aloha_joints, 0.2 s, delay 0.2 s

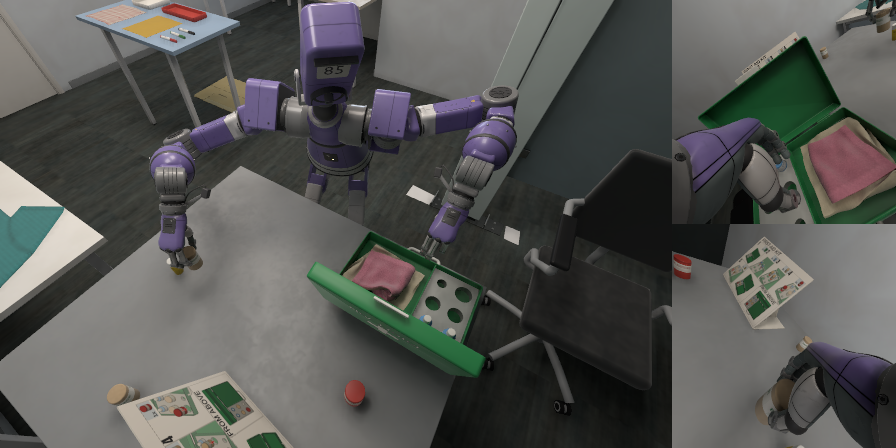R joints 70 66 -24 116 60 -78 28, 527 -308 892, 0 0 -100, 99 11 0, 37, tips 16 19 124, 24 71 125, 6 72 126, -10 42 56. L joints 87 113 -52 130 103 -48 1, 383 362 949, 0 0 -100, -94 34 0, 45, tips 15 -17 124, 24 -76 125, 7 -77 125, -10 -40 66. Torso joints 323. Base. Camera 898 194 1648, -60 -12 -79, -21 98 1
[1.523, 1.975, -0.901, 2.269, 1.792, -0.837, 0.019, 0.47, 0.015, -0.017, 0.124, 0.024, -0.076, 0.125, 0.007, -0.077, 0.125, -0.010, -0.040, 0.066, 1.215, 1.143, -0.427, 2.018, 1.048, -1.360, 0.489, 0.38, 0.016, 0.019, 0.124, 0.024, 0.071, 0.125, 0.006, 0.072, 0.126, -0.010, 0.042, 0.056, 0.323, 0.000, 0.000, 0.000]

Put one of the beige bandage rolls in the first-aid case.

[1.525, 1.978, -0.902, 2.270, 1.794, -0.835, 0.017, 0.47, 0.015, -0.017, 0.124, 0.024, -0.076, 0.125, 0.007, -0.078, 0.125, -0.010, -0.040, 0.066, 1.214, 1.145, -0.427, 2.021, 1.048, -1.360, 0.490, 0.23, 0.017, 0.038, 0.120, 0.022, 0.061, 0.123, 0.006, 0.061, 0.123, -0.010, 0.042, 0.056, 0.323, -0.016, 0.059, 0.009]
